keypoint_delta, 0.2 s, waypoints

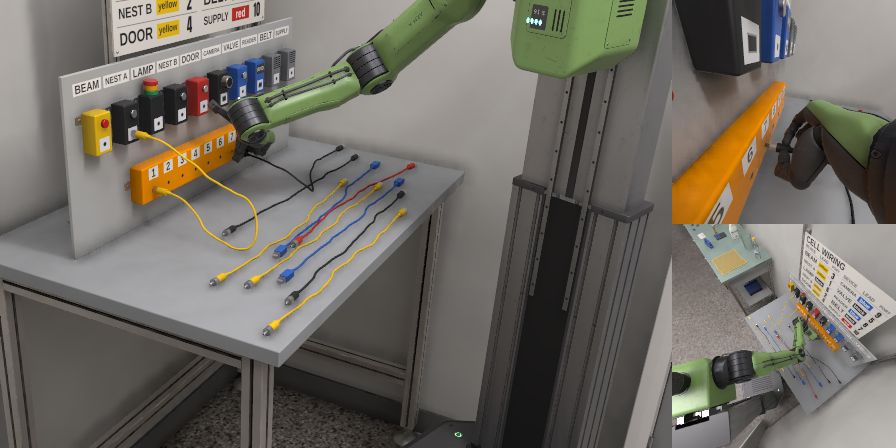R -177 601 1734, -35 85 39, 50 -18 85, 2, tips 17 34 106, 20 57 108, 6 45 63, -10 43 55. Base. Camera 676, 2 40 92, 100 -6 0

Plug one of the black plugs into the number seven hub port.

R497500500503500504498501497t501510495i501492496m500500500r500500500 B500500500
